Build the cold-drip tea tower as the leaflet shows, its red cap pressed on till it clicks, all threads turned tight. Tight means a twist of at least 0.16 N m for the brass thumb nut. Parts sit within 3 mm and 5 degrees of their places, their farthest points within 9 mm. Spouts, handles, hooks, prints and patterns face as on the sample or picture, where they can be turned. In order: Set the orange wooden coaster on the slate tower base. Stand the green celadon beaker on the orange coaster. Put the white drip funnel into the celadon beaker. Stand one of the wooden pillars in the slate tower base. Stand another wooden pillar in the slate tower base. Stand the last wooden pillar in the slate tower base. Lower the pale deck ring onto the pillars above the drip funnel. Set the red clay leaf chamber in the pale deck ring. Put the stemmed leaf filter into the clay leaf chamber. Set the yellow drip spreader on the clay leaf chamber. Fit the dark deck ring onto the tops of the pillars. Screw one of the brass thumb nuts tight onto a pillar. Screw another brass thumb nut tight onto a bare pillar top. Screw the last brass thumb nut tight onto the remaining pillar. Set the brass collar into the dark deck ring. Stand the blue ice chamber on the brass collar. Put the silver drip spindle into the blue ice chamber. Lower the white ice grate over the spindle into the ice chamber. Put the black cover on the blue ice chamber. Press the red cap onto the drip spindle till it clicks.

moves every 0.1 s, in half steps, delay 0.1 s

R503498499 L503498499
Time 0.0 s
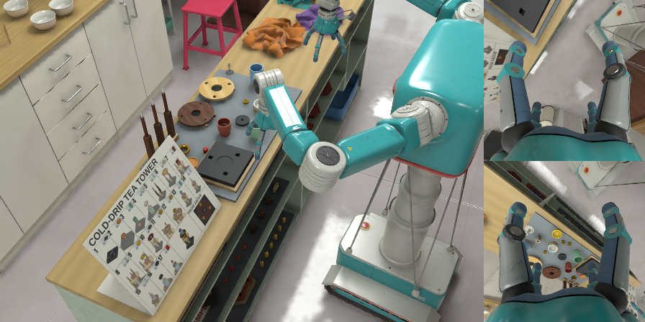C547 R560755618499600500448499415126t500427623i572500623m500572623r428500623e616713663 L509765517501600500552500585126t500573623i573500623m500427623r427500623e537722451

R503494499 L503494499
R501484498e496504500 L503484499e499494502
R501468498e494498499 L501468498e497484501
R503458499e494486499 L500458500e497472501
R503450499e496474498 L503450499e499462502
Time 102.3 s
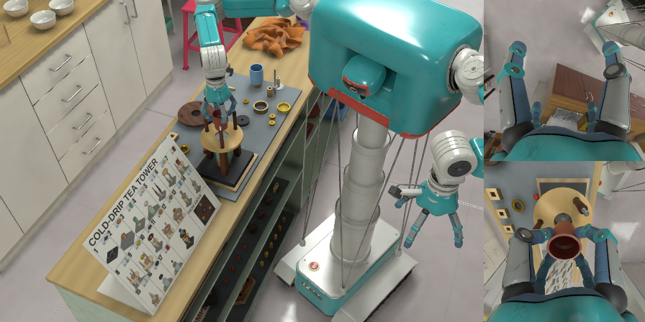C547 R471764547500600499534499406044t500471623i529500623m500529623r471500623e466710620 L589727411500600501431500573126t500573623i573500623m500427623r427500623e658692421

R498522506500500504500
R500534504
R501538503
R500532500
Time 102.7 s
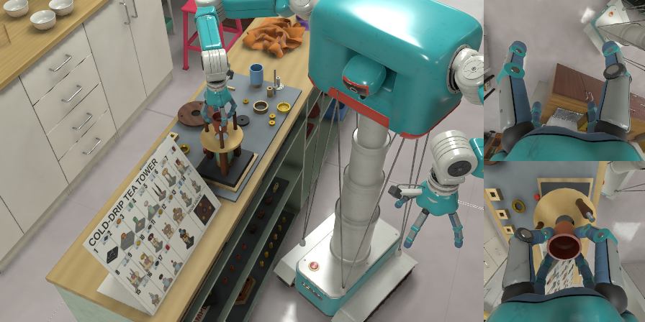C547 R471768548498600499534499406044t500471623i529500623m500529623r471500623e467712621 L589727411500600501431500573126t500573623i573500623m500427623r427500623e658692421

R499522502
R502518501
R502518501
R502518501
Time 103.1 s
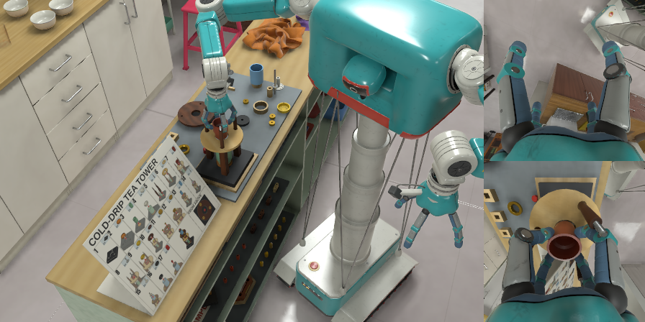C547 R470775548498600499534499406044t500471623i529500623m500529623r471500623e467715620 L589727411500600501431500573126t500573623i573500623m500427623r427500623e658692421

R501518503
R501518503
R502518501
R502510501
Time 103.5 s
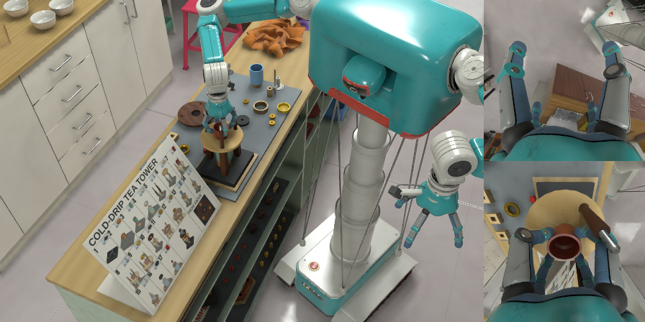C547 R470779548498600499534499406044t500471623i529500623m500529623r471500623e468718620 L589727411500600501431500573126t500573623i573500623m500427623r427500623e658692421

hold
Ri476499490m500476490r525499489
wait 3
Re510528502
Re518552503
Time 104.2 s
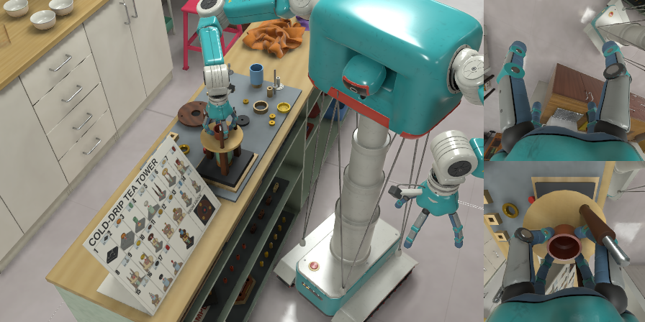C547 R470781548498600499534499406044t500471623i529500623m500529623r471500623e468718620 L589727411500600501431500573126t500573623i573500623m500427623r427500623e658692421

Re523562503
R502498501e524560500
Re528562497
Re532562492
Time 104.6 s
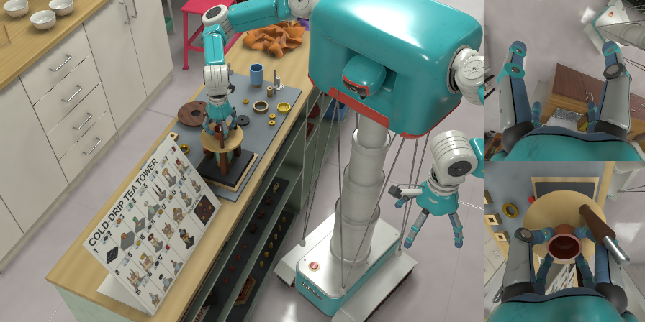C547 R470780548498600499534499406044t500471623i529500623m500529623r471500623e472730621 L589727411500600501431500573126t500573623i573500623m500427623r427500623e658692421

Re533564488
R502500501500500500500i477499491m500477491r524499490e535560485
Rt500508497i489500496m500489496r512500496e524540489
R502498501t500499500i500500501m500500501r500500501
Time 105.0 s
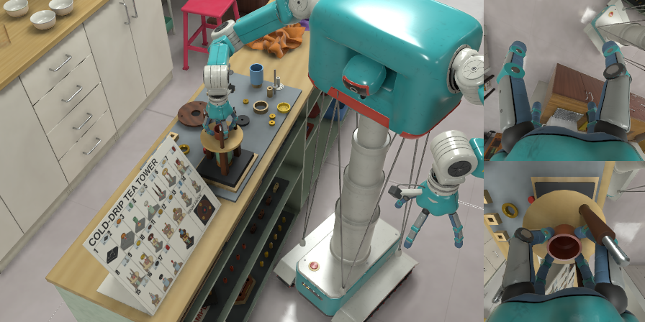C547 R470780548498600499534499406044t500471623i529500623m500529623r471500623e479743619 L589727411500600501431500573126t500573623i573500623m500427623r427500623e658692421

Rt500498500i501500500m500501500r498500500
Rt500497500i503500500m500503500r497500500
Rt500497500i503500500m500503500r497500500
Rt500494500i506500500m500506500r494500500
hold
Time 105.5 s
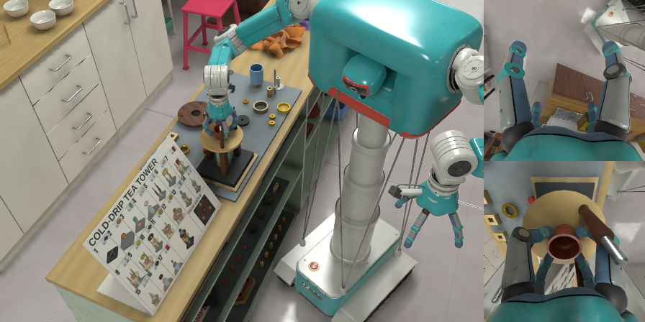C547 R470780548498600499534499406051t500468623i532500623m500532623r468500623e481745618 L589727411500600501431500573126t500573623i573500623m500427623r427500623e658692421

hold
hold
Ri501500500
R500482500e486482503
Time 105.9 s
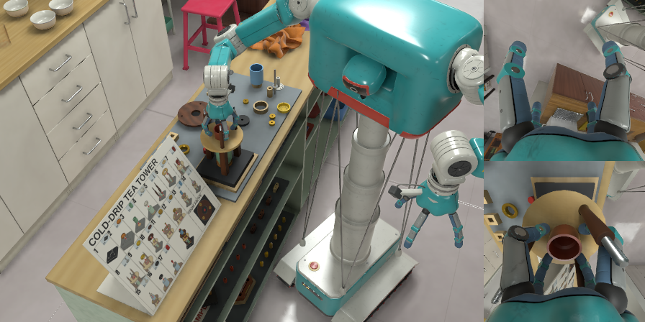C547 R470781548498600499534499406061t500463623i536500623m500537623r463500623e481745618 L589727411500600501431500573126t500573623i573500623m500427623r427500623e658692421

R499460502e474462504
R497430501e462438503
R498406499e452412501
R498398506e456402507
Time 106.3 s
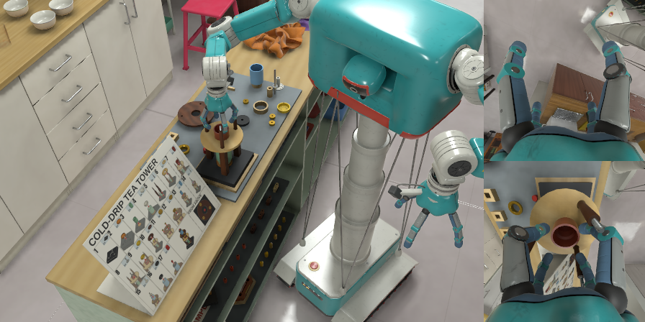C547 R470770548498600499534499406061t500463623i537500623m500537623r463500623e476737619 L589727411500600501431500573126t500573623i573500623m500427623r427500623e658692421

R499406517e472420514
R501444544
R501492574
R501524598
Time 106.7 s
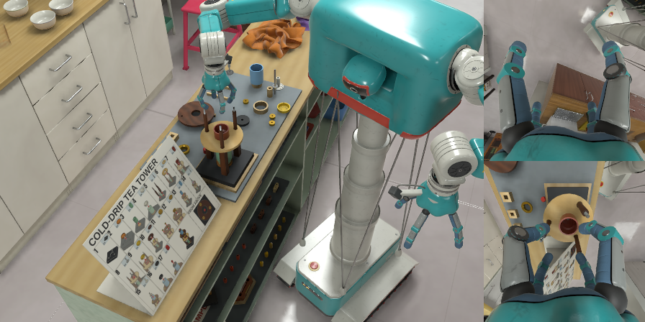C547 R470755554498600499534500406061t500463623i537500623m500537623r463500623e470721623 L589727411500600501431500573126t500573623i573500623m500427623r427500623e658692421

R502534606
R502534601
R502532597e558446593
R501530594e559442580
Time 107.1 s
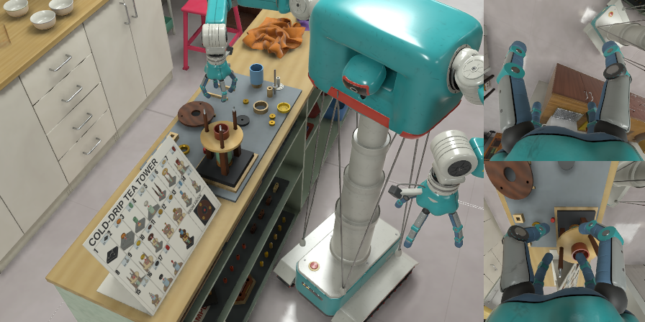C547 R470763575498600499534499406061t500463623i537500623m500537623r463500623e479712645 L589727411500600501431500573126t500573623i573500623m500427623r427500623e658692421

R501528590e558454567
R502528586e562482559
R502530590500502500500e573506562
R503534599e583520560
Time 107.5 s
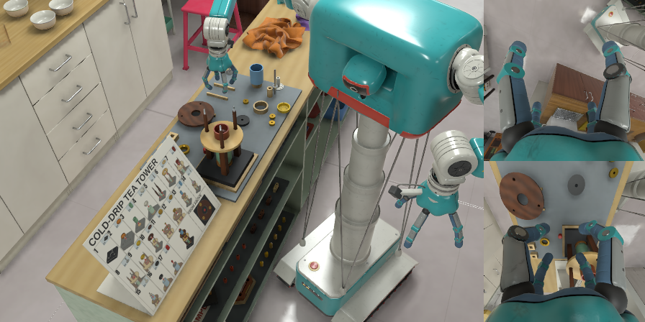C547 R470769593498600498535499406061t500463623i537500623m500537623r463500623e492704660 L589727411500600501431500573126t500573623i573500623m500427623r427500623e658692421

R504536606
R504534608
R504534608503500499500
R503534604
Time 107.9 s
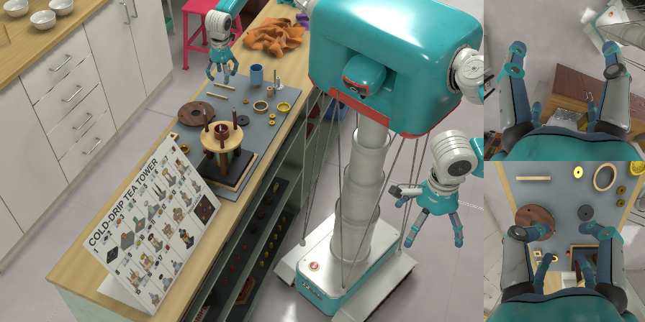C547 R471778618498600498534499406061t500463623i537500623m500537623r463500623e516708675 L589727411500600501431500573126t500573623i573500623m500427623r427500623e658692421

R503534604
R503534604
R505536605
R504534602
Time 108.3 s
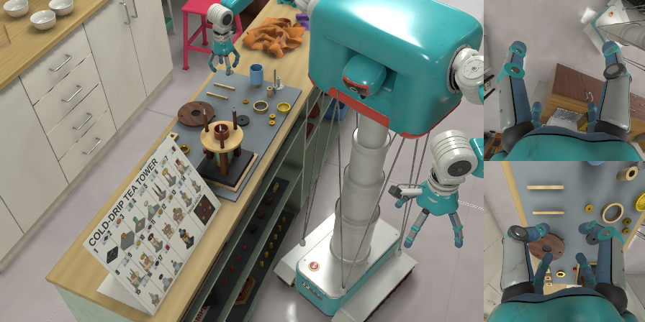C547 R471785637499600499534499406061t500463623i537500623m500537623r463500623e527709678 L589727411500600501431500573126t500573623i573500623m500427623r427500623e658692421

R504534602
R502534601
R503536604
R504536602
